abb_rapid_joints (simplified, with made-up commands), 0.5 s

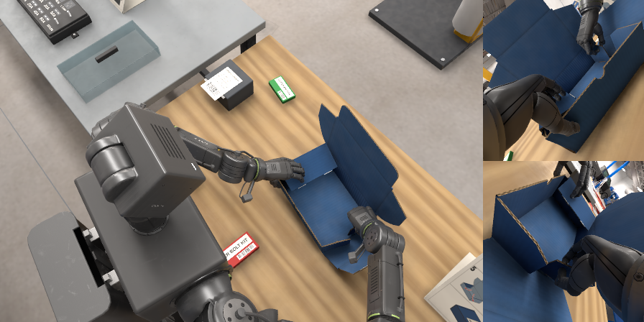R joints 54 43 -82 88 85 -39 -51, 506 -118 846, 18 -3 -98, 14 99 0, 0, tips 14 30 90, 17 41 90, 5 38 52, -9 36 47, -18 35 42. L joints 7 42 -53 122 -14 -47 55, 416 81 870, 34 -14 -93, -86 36 -37, 55, tips 13 -5 105, 17 -73 106, 3 -71 105, -10 -72 102, -23 -72 92. Torso joints 801. Base. Camera 84 -303 2034, 19 40 -90, 86 -51 -4
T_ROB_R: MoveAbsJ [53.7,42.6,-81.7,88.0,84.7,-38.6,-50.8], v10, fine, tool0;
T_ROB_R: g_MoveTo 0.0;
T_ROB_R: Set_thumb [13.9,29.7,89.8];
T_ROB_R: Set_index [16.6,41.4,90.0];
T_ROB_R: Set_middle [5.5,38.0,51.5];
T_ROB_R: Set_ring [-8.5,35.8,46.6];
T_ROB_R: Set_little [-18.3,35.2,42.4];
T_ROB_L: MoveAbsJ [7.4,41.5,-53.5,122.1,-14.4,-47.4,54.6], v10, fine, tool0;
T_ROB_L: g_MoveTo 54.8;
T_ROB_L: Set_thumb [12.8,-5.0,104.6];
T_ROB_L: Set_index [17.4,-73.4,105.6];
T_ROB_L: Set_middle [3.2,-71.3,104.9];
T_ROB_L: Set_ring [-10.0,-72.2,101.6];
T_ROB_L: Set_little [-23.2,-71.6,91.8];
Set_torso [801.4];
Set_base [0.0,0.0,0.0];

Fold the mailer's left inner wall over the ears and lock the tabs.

T_ROB_R: MoveAbsJ [53.0,41.9,-81.8,86.5,85.6,-38.3,-52.3], v20, fine, tool0;
T_ROB_R: Set_thumb [17.8,51.1,76.3];
T_ROB_R: Set_index [21.1,23.4,74.3];
T_ROB_R: Set_middle [5.4,37.4,53.5];
T_ROB_R: Set_ring [-8.8,35.2,47.2];
T_ROB_R: Set_little [-17.9,35.2,42.3];
T_ROB_L: MoveAbsJ [23.0,40.6,-59.1,118.3,16.6,-62.2,40.0], v150, fine, tool0;
T_ROB_L: g_MoveTo 30.5;
T_ROB_L: Set_thumb [13.3,-22.2,103.3];
T_ROB_L: Set_index [17.4,-63.2,105.1];
T_ROB_L: Set_middle [3.2,-62.5,104.4];
T_ROB_L: Set_ring [-10.0,-70.7,101.9];
T_ROB_L: Set_little [-23.2,-64.5,91.8];
Set_torso [800.5];
